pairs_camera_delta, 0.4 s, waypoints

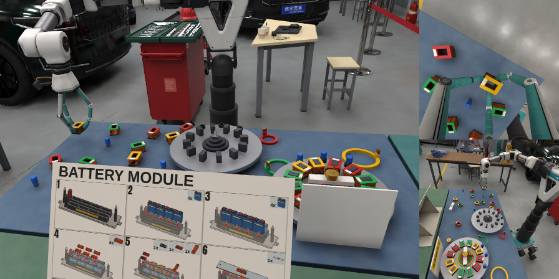R -471 -44 1149, 4 87 49, 20 -49 85, 34, tips 0 -22 198, 21 12 199, -21 12 199. Base. Camera 573, -4 -87 -49

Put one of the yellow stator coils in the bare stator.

position x=+125 y=-11 z=-17 rotation rx=-0.6 ry=-11.5 rz=-6.5 grip=-15 thumb thumb_x=+0 thumb_y=+4 thumb_z=+0 index index_x=-10 index_y=-4 index_z=-3 middle middle_x=+11 middle_y=-3 middle_z=-3 | base forward=+0 left=+0 turn_left=+0.0
